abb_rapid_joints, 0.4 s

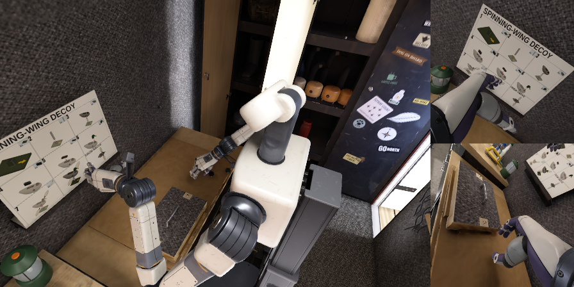R joints 15 78 -58 130 24 -21 17, 380 -226 906, 29 2 -96, 54 82 18, 44, tips 15 17 124, 23 76 125, 6 77 125, -10 40 65, -21 39 59. L joints 26 21 -14 135 13 -79 96, 559 135 1221, 60 -72 -36, -77 -64 -3, 96, tips 15 12 123, 21 -106 124, 4 -106 125, -13 -107 122, -28 -104 102. Torso joints 792. Base. Camera 16 535 1841, 27 -71 -65, -91 -41 7
T_ROB_R: MoveAbsJ [14.6,78.4,-57.8,130.0,23.5,-21.1,17.1], vmax, fine, tool0;
T_ROB_R: g_MoveTo 44.4;
T_ROB_R: Set_thumb [15.0,16.9,124.3];
T_ROB_R: Set_index [23.4,75.9,125.1];
T_ROB_R: Set_middle [6.2,76.6,124.9];
T_ROB_R: Set_ring [-9.8,40.1,65.5];
T_ROB_R: Set_little [-21.3,39.2,59.2];
T_ROB_L: MoveAbsJ [25.7,21.1,-13.9,135.1,13.1,-79.0,95.8], vmax, fine, tool0;
T_ROB_L: g_MoveTo 96.0;
T_ROB_L: Set_thumb [15.0,12.0,123.1];
T_ROB_L: Set_index [21.1,-105.6,124.2];
T_ROB_L: Set_middle [4.0,-106.2,125.3];
T_ROB_L: Set_ring [-12.6,-106.9,121.5];
T_ROB_L: Set_little [-28.2,-104.4,102.2];
Set_torso [791.8];
Set_base [0.0,0.0,0.0];

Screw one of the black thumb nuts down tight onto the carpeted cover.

T_ROB_R: MoveAbsJ [31.2,86.4,-72.4,124.1,75.6,-15.7,-37.0], vmax, fine, tool0;
T_ROB_R: g_MoveTo 45.7;
T_ROB_R: Set_thumb [15.2,16.2,124.3];
T_ROB_R: Set_index [23.3,77.0,125.0];
T_ROB_R: Set_middle [6.2,77.3,124.9];
T_ROB_R: Set_ring [-9.8,40.2,65.9];
T_ROB_R: Set_little [-21.5,39.3,59.5];
